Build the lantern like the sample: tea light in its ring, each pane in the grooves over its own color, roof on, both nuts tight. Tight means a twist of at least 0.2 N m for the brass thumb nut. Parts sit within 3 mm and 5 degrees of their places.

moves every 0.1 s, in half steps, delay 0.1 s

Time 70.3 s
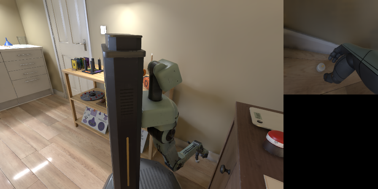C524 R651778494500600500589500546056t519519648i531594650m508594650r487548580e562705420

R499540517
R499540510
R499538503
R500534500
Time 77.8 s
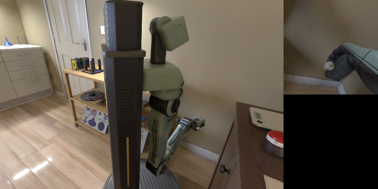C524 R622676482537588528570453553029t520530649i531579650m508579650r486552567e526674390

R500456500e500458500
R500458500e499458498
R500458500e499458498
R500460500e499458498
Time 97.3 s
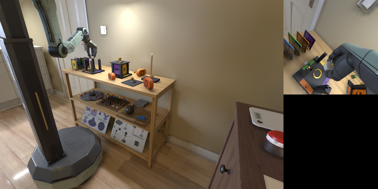C524 R373563614500600499530501595029t520530649i531579650m508579650r486552567e353534504

R500598500
R502590499
R500570500
R500550500
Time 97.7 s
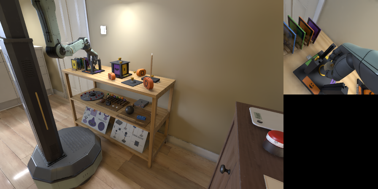C524 R373584613500600500530500595029t520530649i531579650m508579650r486552567e353534499

R499534498
R501524497
R500512500
hold
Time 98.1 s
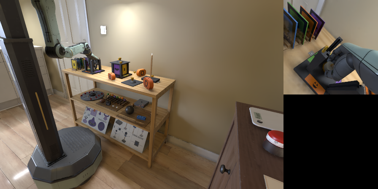C524 R373592613500600500530500595029t520530649i531578650m508579650r486552567e352534499

Ri499492498
hold
Rt501513497i499494498m500495498
Rt500504499i499497499m500498499
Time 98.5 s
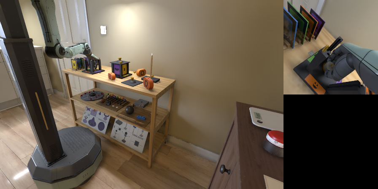C524 R373592614500600501530499595029t519530649i531579650m508579650r486552567e352534499

R502500499t500499500i499500500m500501500
R502498499
R500494500t500499500i500501500m500501500
R500478500i500501500m500501500
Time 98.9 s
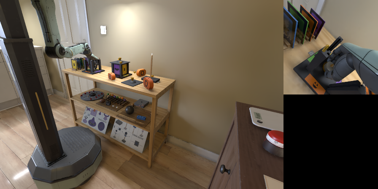C524 R373592613500600500530500595033t519528649i531580650m508580649r486552567e352534499

R500456500t500498500i500503500m500503500
R500432500t500494500i500508500m500508501r500499503
R500412500i500508500r500499505
R500400500t500497500m500505500r500499507
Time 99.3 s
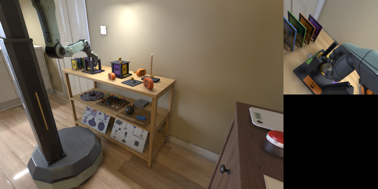C524 R373583613500600501530499595039t519526649i531583650m508583650r486551568e352534499

R500400500r500499507
R500412500t500501500r501499506
R500432500m500501500r501498505
R501462502
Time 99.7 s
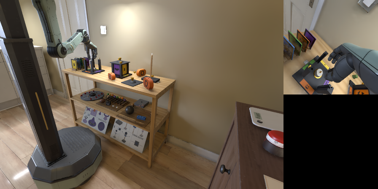C524 R373562613500600501530499595047t519523649i531589650m508588650r486550577e353534503

hold
R500500500
hold
R497500502499500498500t500503500i500497500m500498500
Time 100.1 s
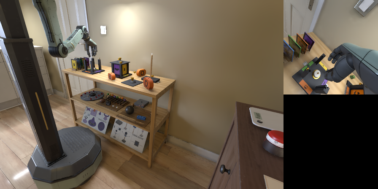C524 R373557613500600500530500595047t519523649i531589650m508589650r487548580e354534505

R485494518498504492500t500506500i500494500m500495500
R471490538495506487500t500509500i500491500m500491500
R456488559492510479500t500511500i500490500m500490500
R443490573489512474500t500511500i500494500m500489500
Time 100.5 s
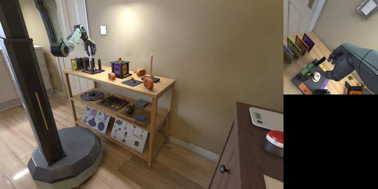C524 R369556619507600497533500594033t519530649i531582650m508582650r487548580e354534510

R437494579488512472500t500504500i500494500m500495500
R437502579488514472500t500504500i500495500m500495500
R444510570489512474500t500503499i500496499m500498499
R452516561490510478500t500501500m500499500
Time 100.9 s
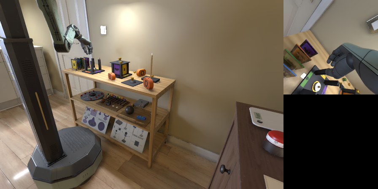C524 R357556635527595487543500590017t519538649i531574650m508574650r487548580e347529531

R457518553492508482500t500501500i500499500m500499500
R463518547493506483500
R469522542494506485500
R472522540495506487500
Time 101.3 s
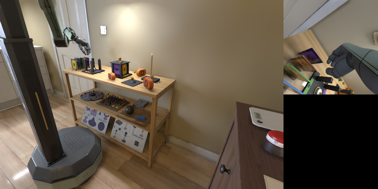C524 R348559646540589477549500587014t519539649i531572650m508572650r487548580e339521548

R471522538493506488500
R474522534494506490500
R477522528494506490500
R485514518496504493500
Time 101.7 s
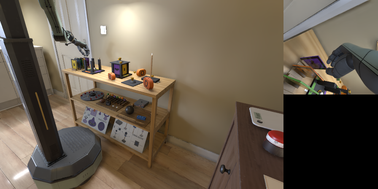C524 R343564654547583470553500585014t519540649i531572650m508572650r487548580e331511560

R493504509499500498500
hold
hold
hold
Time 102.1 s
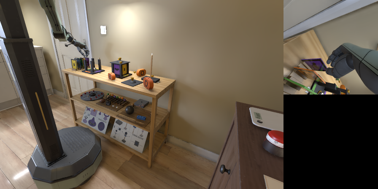C524 R341565656548582469554500584014t519540649i531572650m508572650r487548580e329506565

R500504500
R501520502500498500500
R501536502500496500500
R500540500500496500500
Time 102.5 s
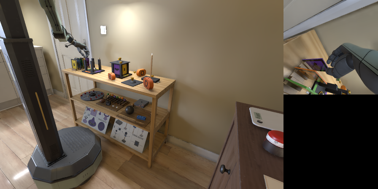C524 R342568656549582469553500585014t519540649i531572650m508572650r487548580e329506565

R500534500
R500520500
hold
hold
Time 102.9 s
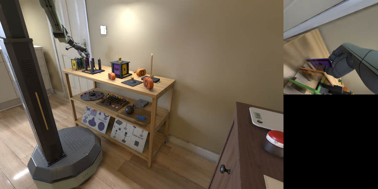C524 R342574656549582470552500585014t519540649i531572650m508572650r487548580e328505566

hold
Rt503519495i497491497m498491496
hold
Rt503518494i497491496m499491495
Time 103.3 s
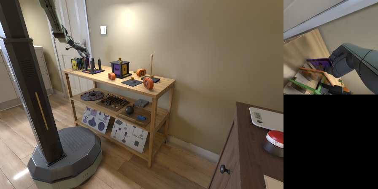C524 R342574656549582470552500585001t521548647i529568649m507568648r487548580e329505566

Rt504520491i498491496m499491495
Rt504522490
Ri499491496
hold
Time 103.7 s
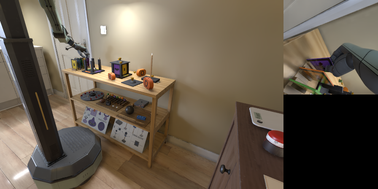C524 R342574656549582470552500585000t520550646i527567648m505568647r487548580e329505566

Rt504520491
Ri500490496m501490495
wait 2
R500476500
R500454500500498500500
R501444497500490500500
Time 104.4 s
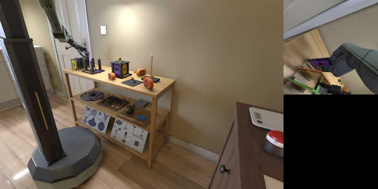C524 R341571656549582470552500586000t520550646i528567648m505568647r487548580e329506566

R503446494500482500500
R504446491500474500500
R506448487502470499500
R510448485502468499500
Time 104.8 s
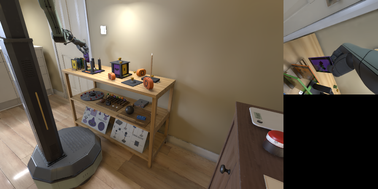C524 R342559655553582479537500593000t521550646i528568648m505566647r487548580e332513558

R514444480500466500500
R520444474500464500500
R524448470500464500500
R526452466500464500500
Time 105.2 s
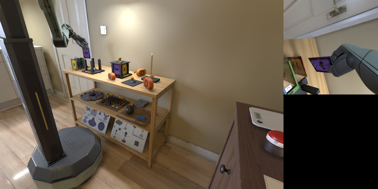C524 R346547651556583495511499599000t521550646i528568648m505566647r487548580e337521546

R530456461500464500500
R533464457500464500500
R536470455500464500500
R540474453500464500500
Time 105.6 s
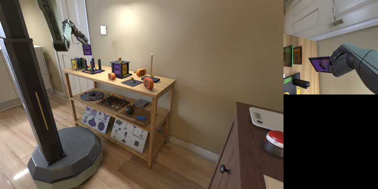C524 R352538643555583511483498598000t521550646i528568648m505566647r487548580e344527534

R542480450500464500500
R542486450500464500500
R543492451498464501500
R545496450498464501500
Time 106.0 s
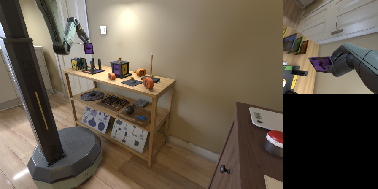C524 R361534633549583527456498590000t521550646i528569648m505566647r487548580e351532522

R545498450498464501500
R544500448500464500500
R544504448500464500500
R545508450497464499500
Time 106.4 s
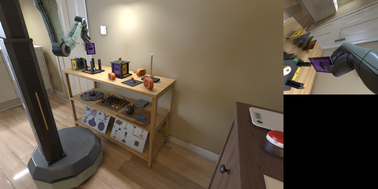C524 R370533622539583540432497573000t521550646i528569648m505566647r487548580e355533512

R546510452497464499500
R544512453498466501500
R542512457497468502500
R538512461496472500500
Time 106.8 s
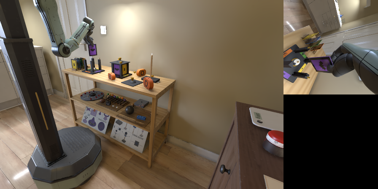C524 R379535611527583549415496552000t521550646i528569648m505566647r487548580e357534508

R528510472497478499500
R518508483497486499500
R509504492
hold
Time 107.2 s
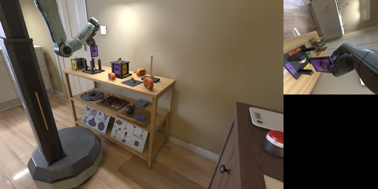C524 R384536606520583553408497539000t521550646i528569648m505566647r487548580e360533510

hold
R501514502497500499500
R501526502496500498500
R500528500496500498500
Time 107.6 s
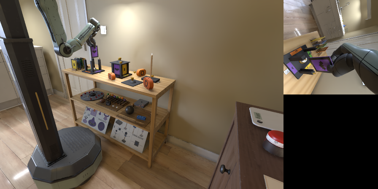C524 R384538606520584551408498539000t521550646i528569648m505566647r487548580e360533510

R499524498
R500516500
hold
hold
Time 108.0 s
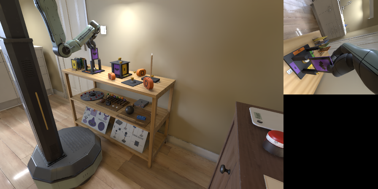C524 R384543606521584550408499539000t521550646i528569648m505566647r487548580e359534508

hold
R500500500
R499504498
R501506497
R502508499
R500508500
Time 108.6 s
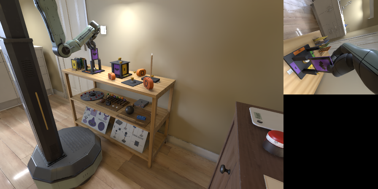C524 R384544606521584550408499539000t521550646i528569648m505566647r487548580e359534508

R500506500
R500504500
hold
hold
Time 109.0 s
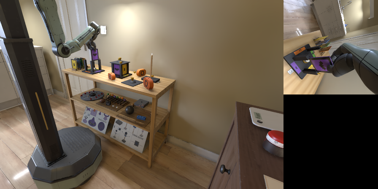C524 R384545606521584550408499539000t521550646i528569648m505566647r487548580e358534507

R500500500
hold
R500510500
R500528500
R500544500
R500556500
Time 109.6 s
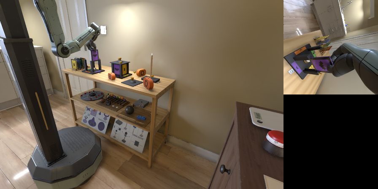C524 R384548606521584550408499539000t521550646i528569648m505566647r487548580e358534506

R499562498
R499564498
R500562500
R500558500
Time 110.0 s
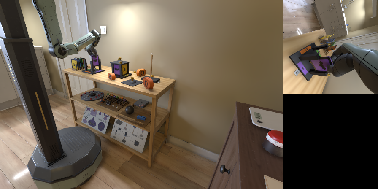C524 R384561606521584550408499539000t521550646i528569648m505566647r487548580e355534502

R499548498
R499532498
R500516500
R500506500
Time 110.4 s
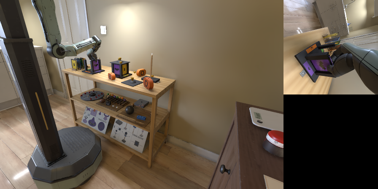C524 R384572606521584550408499539000t521550646i528569648m505566647r487548580e353534500

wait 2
Rt502510496i500494498m500496498
R500498500t501500500i500499500m500499500
R500496500t500499500i500501500m500501500
R500492500
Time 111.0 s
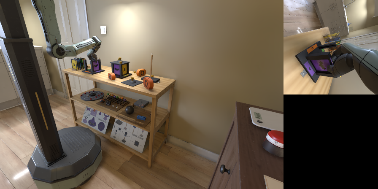C524 R384572606521584550408499539000t521549647i528569649m504567647r487548580e353534500

R500476500
R498460501502502499500
R489454509500512500500
R476456519500522500500
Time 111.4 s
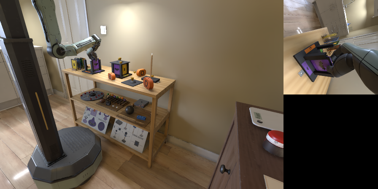C524 R384568606521584550408499540002t521548647i528570649m504568647r487548580e354534500

R466466525503530501500t500503499i500499500m500499500
R458478532503536501500t499509497i500498500
R451486536502538499500t497517495i500498500m500498500
R447488540502536499500t497527493i500498500
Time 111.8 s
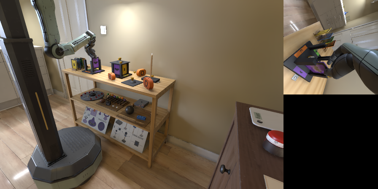C524 R380561610532584544420500559020t523529651i528569649m504567647r487548580e351534497

R442490544504536500500t498539490
R436492545504536500500t500552488i500499500
R427490550504536500500t504565485
R420492554503536501500t512573485
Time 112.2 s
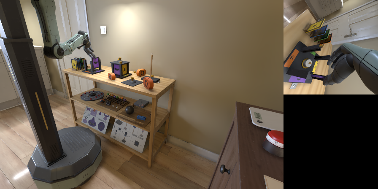C524 R375562615544584533440501580045t511502649i528567649m505565647r487548580e352534495

R437508547499538498500t509524492i501501500m501502501
R463508536501540497500t502487504i501501500m502503501
R475504529502540499500t501480507i501500500m502503502
R471504529501538502500t500482506i501501500m501504501
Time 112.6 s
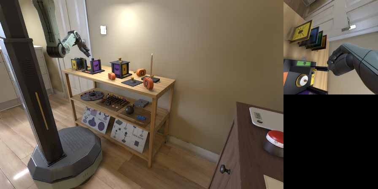C524 R360562625553583520464500593000t520559642i529570649m505568648r487548580e352534504

R461506532500536500500t499490503m502503501
R457506537499536498500i501501500
R459506536500538500500t500498501
R464504533500538500500
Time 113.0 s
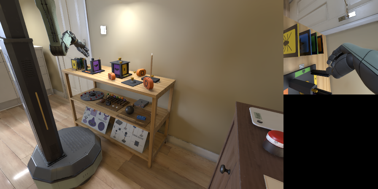C524 R353563631556582504492500600011t519541648i530571649m508572649r487548580e348532517

R463504531500536500500
R461504532500536500500
R460506535500536500500
R463506536500536500500
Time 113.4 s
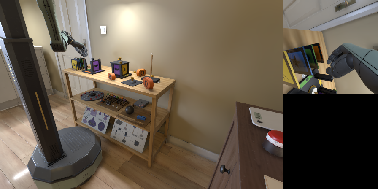C524 R345564637556582488521500598013t519540649i530572649m508572649r487548580e339527534

R467504531500534500500
R471502526500530500500
R479502519500522500500
R485502514500516500500
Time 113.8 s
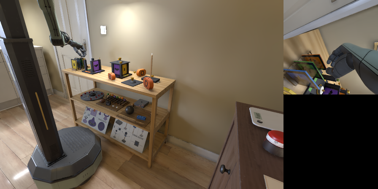C524 R337565644551582474546500589013t519540649i530572649m508572649r487548580e331517551

R492500507
hold
hold
R500500500
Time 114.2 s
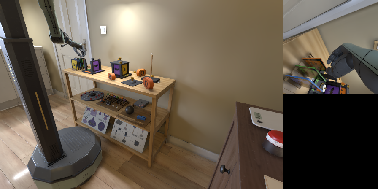C524 R335565646549582470552500585013t519540649i530572649m508572649r487548580e328513556

hold
R500504500
R500520500
R497536499
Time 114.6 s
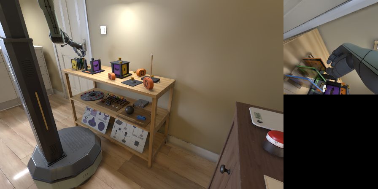C524 R335565646549582470552500585013t519540649i530572649m508572649r487548580e328513556

R497540499
R500534500
R500520500
R500506500
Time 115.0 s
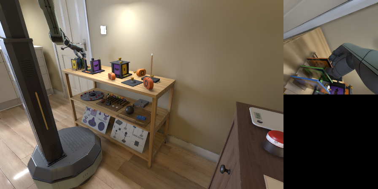C524 R335573646549582470552500585013t519540649i530572649m508572649r487548580e328513556

hold
hold
Rt503519494i497491496m498491495
hold
